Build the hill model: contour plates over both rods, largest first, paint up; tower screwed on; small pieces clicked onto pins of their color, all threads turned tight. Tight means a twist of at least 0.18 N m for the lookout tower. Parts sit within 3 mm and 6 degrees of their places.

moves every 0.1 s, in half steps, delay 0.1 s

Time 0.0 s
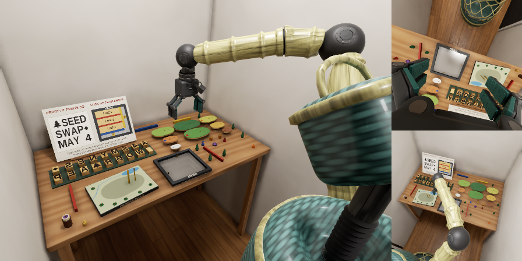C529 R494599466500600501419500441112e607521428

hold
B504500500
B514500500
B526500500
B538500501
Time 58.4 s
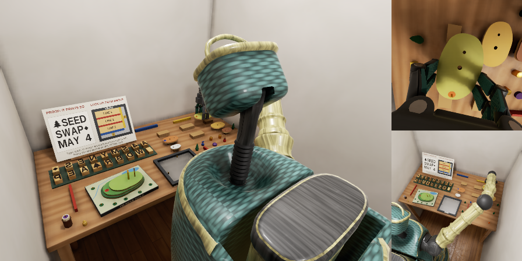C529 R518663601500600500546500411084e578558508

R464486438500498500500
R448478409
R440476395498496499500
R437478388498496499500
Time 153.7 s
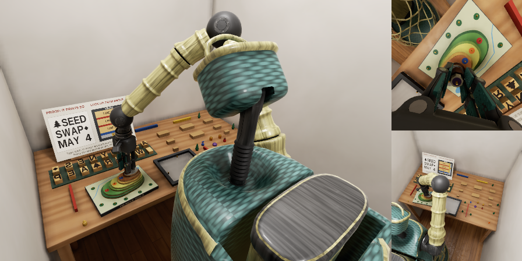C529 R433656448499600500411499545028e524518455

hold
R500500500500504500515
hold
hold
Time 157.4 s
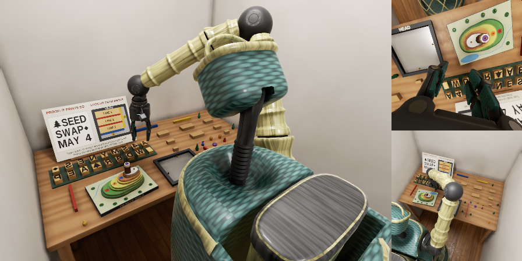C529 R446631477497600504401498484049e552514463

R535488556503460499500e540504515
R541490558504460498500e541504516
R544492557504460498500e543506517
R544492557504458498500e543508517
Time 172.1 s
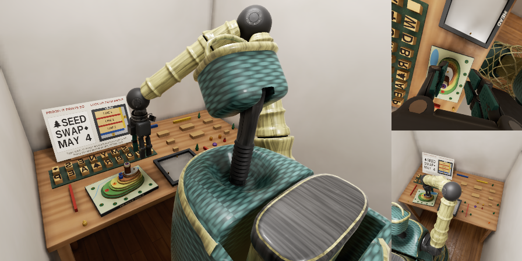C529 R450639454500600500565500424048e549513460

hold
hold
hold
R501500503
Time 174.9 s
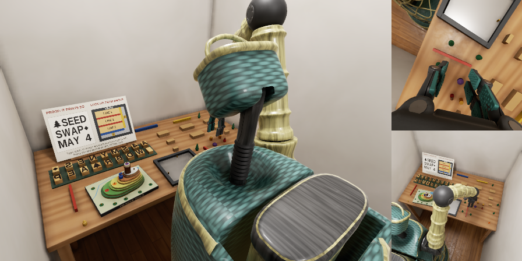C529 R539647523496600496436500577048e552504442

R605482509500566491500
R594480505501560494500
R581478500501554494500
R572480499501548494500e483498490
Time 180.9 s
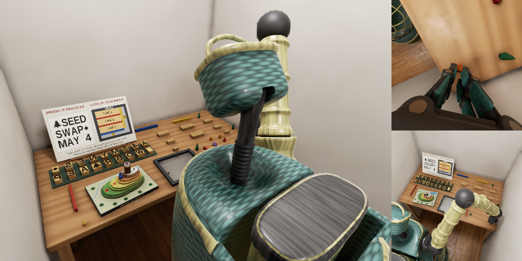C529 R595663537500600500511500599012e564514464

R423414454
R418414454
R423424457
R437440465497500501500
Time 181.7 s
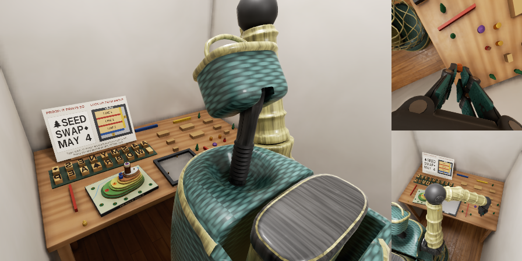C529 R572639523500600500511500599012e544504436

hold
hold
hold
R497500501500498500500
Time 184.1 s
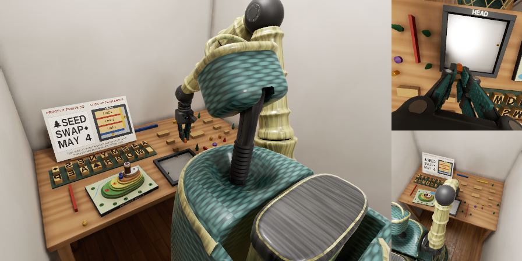C529 R486650500501600501418502443012e552507448

R409502409498408503500e504516534
R415496411499412502500e503516536
R423492413497416501500e499518538
R430488417497420501500e498520540
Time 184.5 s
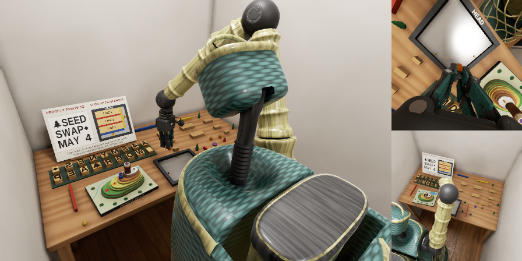C529 R469650483500600502464502407012e551509452

R439486422497426501500e498522540
R445482427497432501500e497522537
R451480433497438501500e495522536
R456480440499444502500e493520533
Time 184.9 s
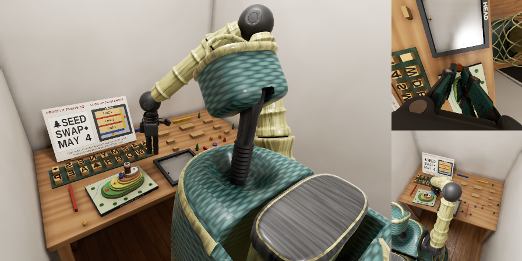C529 R456646467500600501517501402012e550513459

R463480447500450500500e492520530
R469480453498456499500e491518527
R474482460497464501500e492516523
R478484467499470502500e494514519
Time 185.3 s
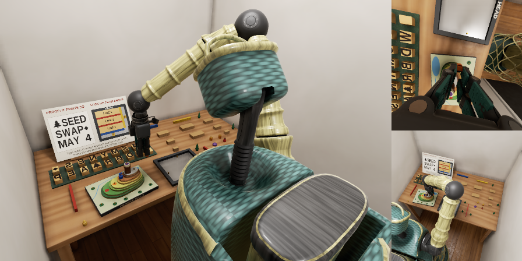C529 R447641455500600500554500416012e548517466

R483486472500476500500e494512515
R488490480500482500500
R492494486498490499500
R497496494498496499500
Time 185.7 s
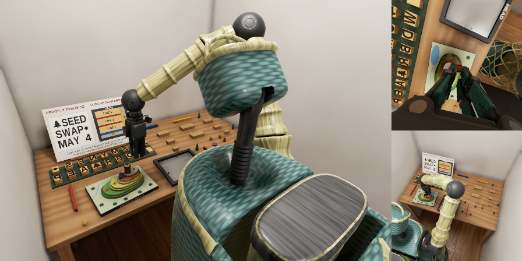C529 R445639450500600500565500424012e546519468

hold
hold
R497500498
R476494486
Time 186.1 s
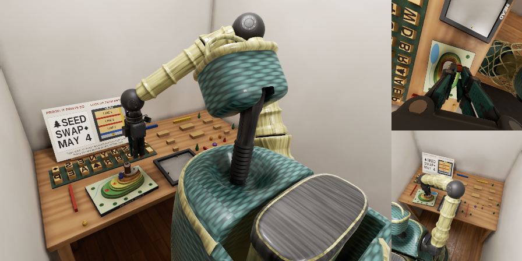C529 R444639450500600500565500424012e546519468

R451488472
R427488459
R413496451e419510473
R416528453e410520477
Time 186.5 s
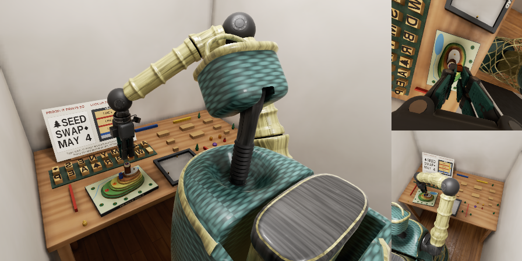C529 R430637442501600500565499424012e533520463

R428560457e408528480
R447580468e417532485
R465586480e431532493
R484574491e453526499
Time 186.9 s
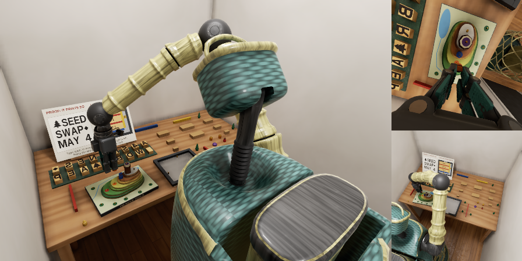C529 R418652434501600500565499424012e514527460

R497556498e470518499
R503534499e486510501
R503518499e493506501
R500508500e497502501
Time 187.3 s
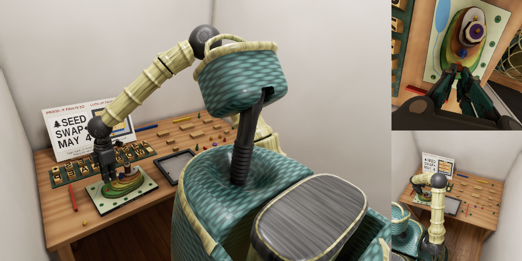C529 R417661434500600500565500424012e509529460

R500504500e497502501
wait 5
R500500500
hold
R501500503
hold
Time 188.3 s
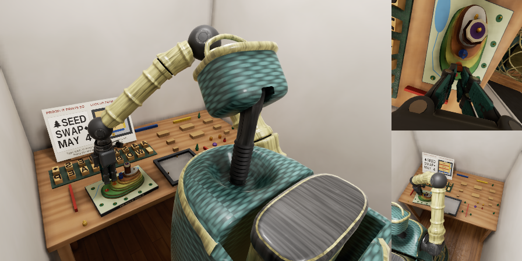C529 R417662434500600500565500424012e509530460

R500500500
hold
hold
R500504500
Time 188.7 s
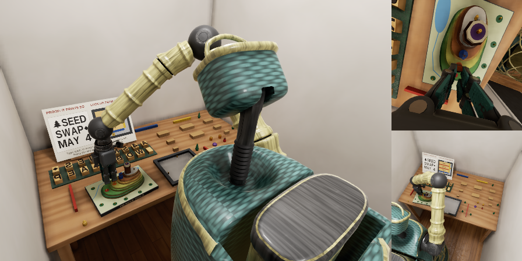C529 R417662434500600500565500424012e509530460

R501508498
R501510498
R500508500
R500508500
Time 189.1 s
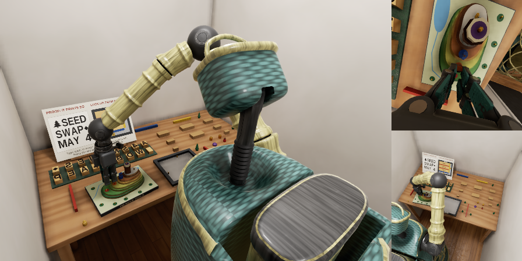C529 R417663434500600500565500424012e508530460

R500508500
R500506500
hold
hold
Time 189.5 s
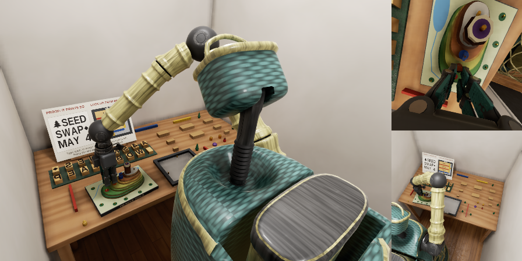C529 R417665434500600500565500424012e507531460

hold
R498506499
R498512499
R500514500
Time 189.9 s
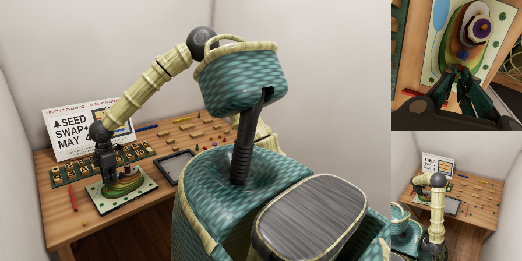C529 R417665434500600500565500424012e507531459

R500516500
R500518500
hold
hold
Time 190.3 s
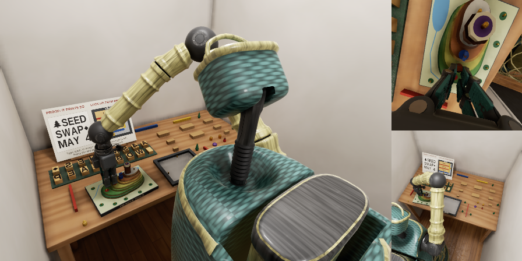C529 R417666434501600500565500424012e506531459

R500506500
R500498500
hold
R500496500
hold
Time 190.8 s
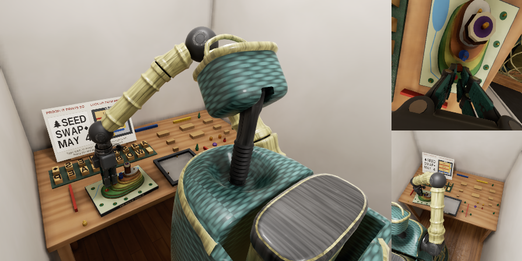C529 R417666434500600500565500424012e507531459

hold
R500498500500500500513
R500494500
R500466500
R502436501500502500523
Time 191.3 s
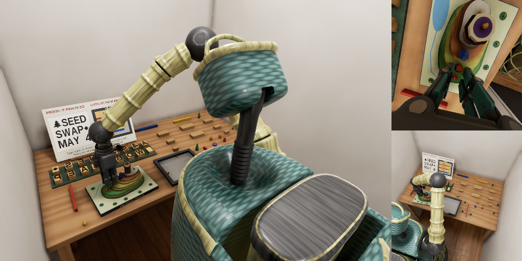C529 R417664434500600500565500424025e508530459

R511410509502520501500e554460489
R524402518500542500500
R546430537500552500500
R565466555500556500500
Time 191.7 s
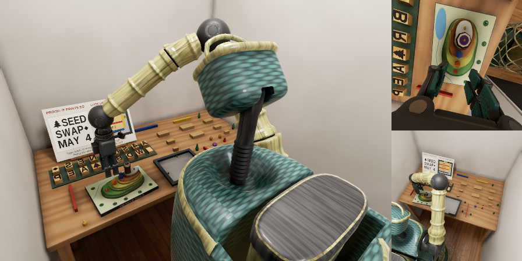C529 R421645437499600500548500412048e522520455

R573490562498556499500
R573498562498556499500
R570502558501556498500
R568504554501556498500e543476481
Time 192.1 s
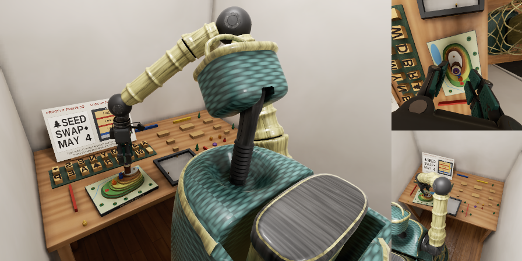C529 R437643450499600499508499400048e535513452

R566504554501556498500e539480483
R565506555501556498500
R562506553501556498500
R561506551501556498500
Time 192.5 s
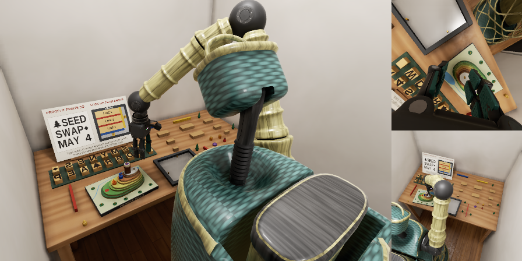C529 R451645463499600500466500406048e543508448

R559506550501556498500
R559506550500556500500
R559506550500556500500
R560506548501556498500
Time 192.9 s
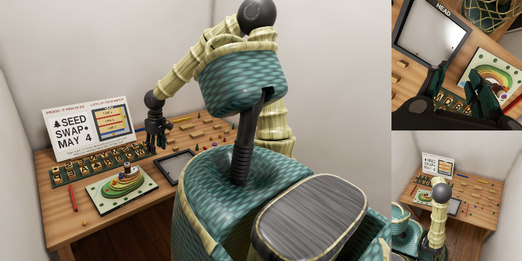C529 R464646474499600500430499429048e548505443

R559508547501554498500
R556506548501554498500e504494484
R556506548501556498500
R558508549501556498500
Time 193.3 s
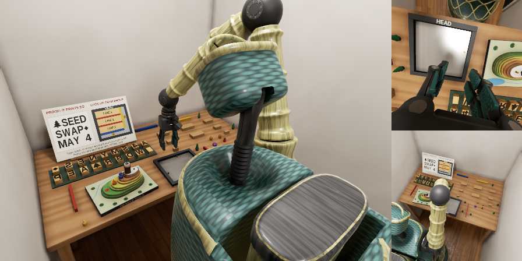C529 R477647484499600500407499464048e549504439

R559508547501556498500
R559506547501556498500
R558506549501556498500
R556506548500556500500
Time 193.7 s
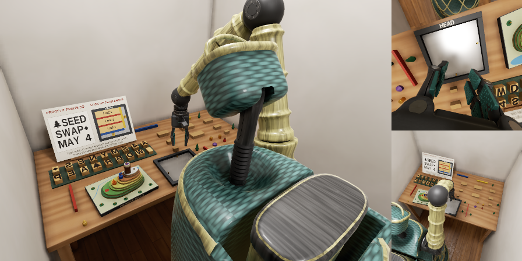C529 R488649493499600500400499501048e549503437

R556506548500556500500
R558508549501554498500e489504503
R559508550501554498500
R559508550501556498500
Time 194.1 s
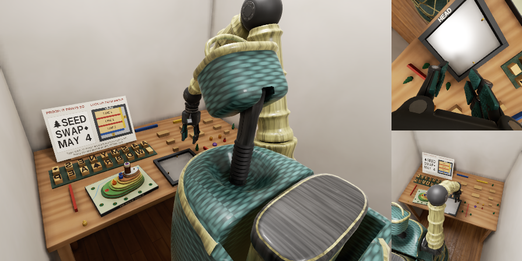C529 R503651506499600500411499546048e547504438

R559508550501556498500
R559508550501556498500
R563510552501556498500
R563512552501556498500
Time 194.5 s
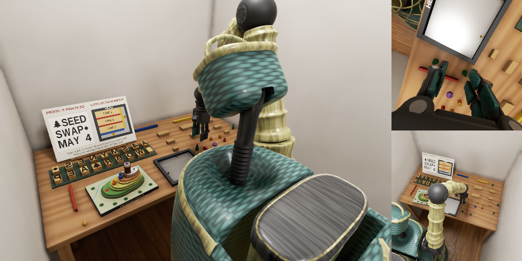C529 R514652515499600500435499576048e544505440

R563512552501556498500
R565512555501554498500e489516535
R569512557501554498500
R571514558500556500500
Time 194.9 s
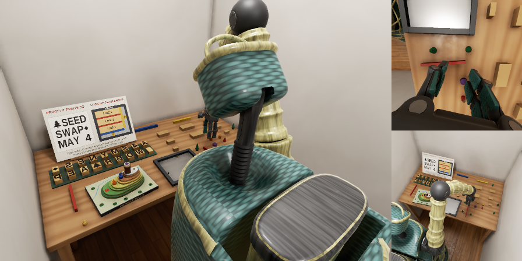C529 R530655529500600500477500597048e541509449

R571514561500556500500
R575514563501556498500
R578516565501554498500
R575518563501550498500
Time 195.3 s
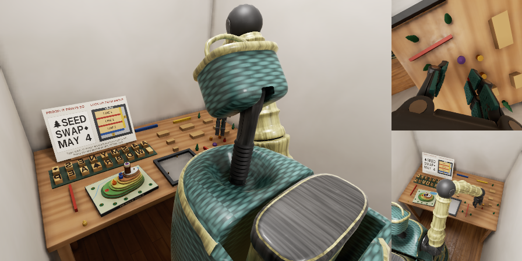C529 R544657540499600500514500599048e539514457

R560524548501532498500
R540530532501514498500
R519524515
R504514505
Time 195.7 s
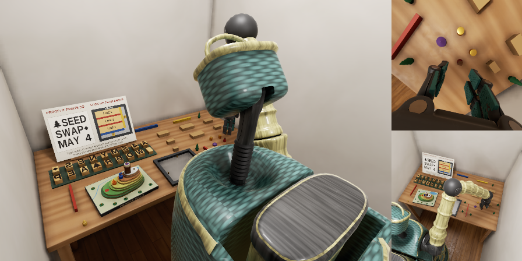C529 R558664552500600500539500592048e541521469

R498506499
R498504496
hold
hold
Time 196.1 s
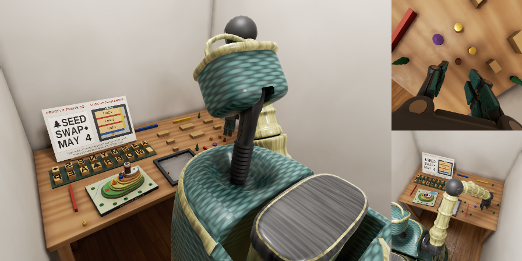C529 R558665552500600500539500592048e540522470

hold
hold
R500498500500502500500
hold
R498500499500500500500
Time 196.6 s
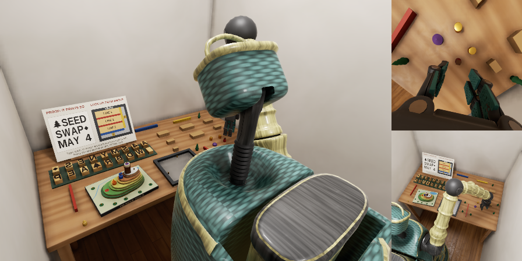C529 R558665552500600500539500592048e540522470

R498500499
hold
hold
R497530501500494500479
R495558502500490500500e516524537
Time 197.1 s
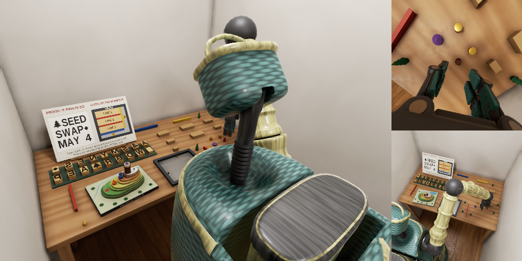C529 R558666552500600500539500592048e541523471

R497562501500492500500
R500542500
R498518496
R497504496
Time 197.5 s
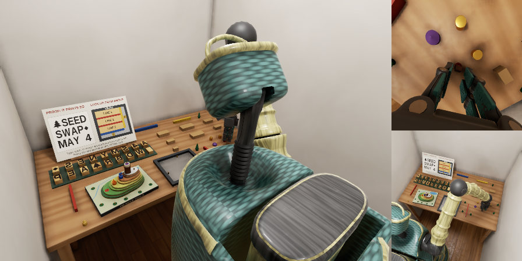C529 R557677552500600500534500594027e542527477

R500500500
R502500501500500500473
hold
hold
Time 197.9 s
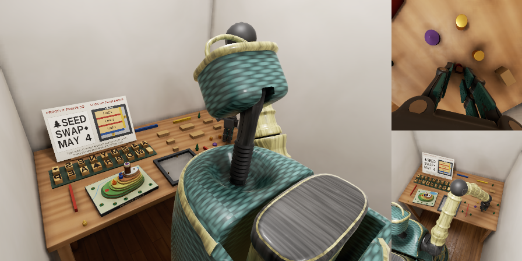C529 R557678552500600500534500594014e543527477

hold
R498496499
R498480499
R500464500
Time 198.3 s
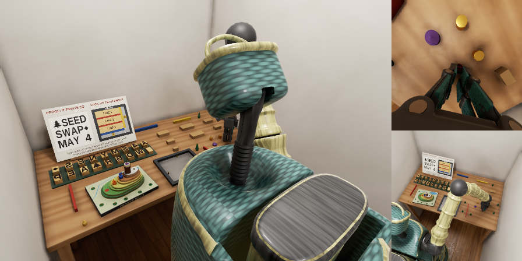C529 R557677552500600500534500594012e542527477

R501454498
R499456497
R498472499
R500490500
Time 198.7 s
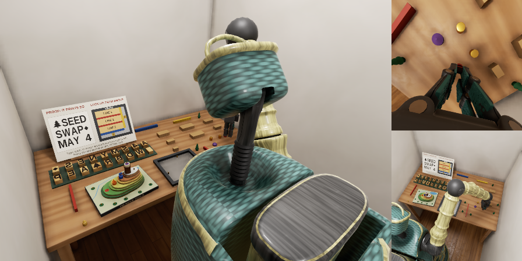C529 R557668552500600501534499594012e542523472

hold
hold
R474492476500486500500
R450484451500468500500
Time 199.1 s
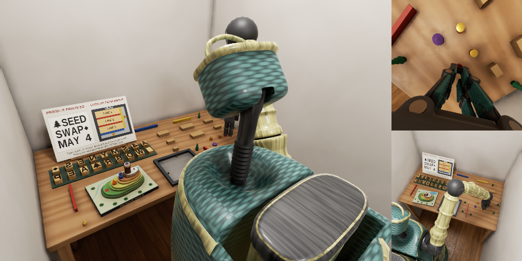C529 R555667551500600500530500595012e541521470

R431478431500454500500
R422478422500446500500e506462441
R424482423499444502500
R427482426499442502500
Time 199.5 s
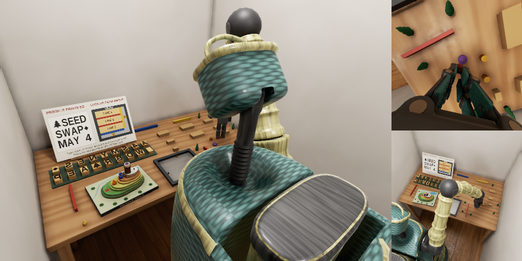C529 R540663535500600501493499600012e541513457

R427482429497442501500
R429482430497442501500
R432484434499444502500
R435484436499444502500
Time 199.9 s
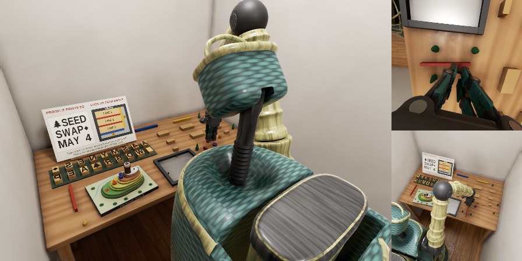C529 R524660520500600501451500587012e542508446

R437484437499442502500
R437484437499442502500e524484474
R439486438499442502500e523486479
R439486441499442502500e520490481
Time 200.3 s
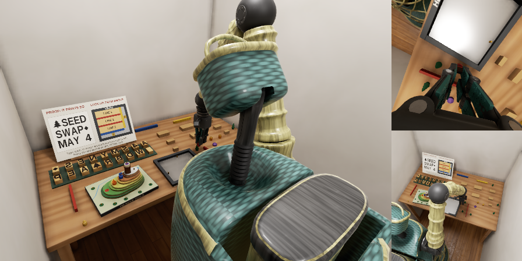C529 R511656506500600501419500559012e545504439

R439486441497444501500e520492486
R439486441498444499500e519492490
R441486442499442502500e518494492
R440486443499442502500e516496495
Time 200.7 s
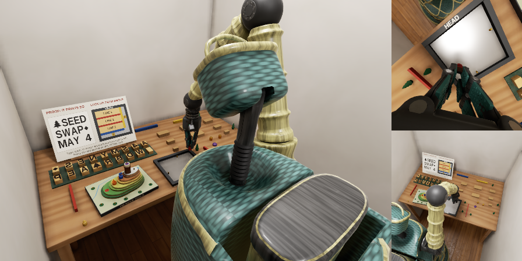C529 R500654495501600501403501524012e547503436

R442486444499444502500
R442486444499444502500
R443486442499442502500
R443488442497442501500
